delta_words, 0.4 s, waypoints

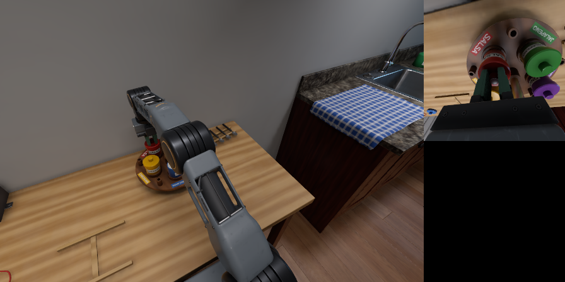R -243 518 594, -1 100 0, 88 1 47, 16. Base. Camera 660, 0 66 75, 100 0 0

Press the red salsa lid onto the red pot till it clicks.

R down 11 tipaway 0 close 8 B500500500
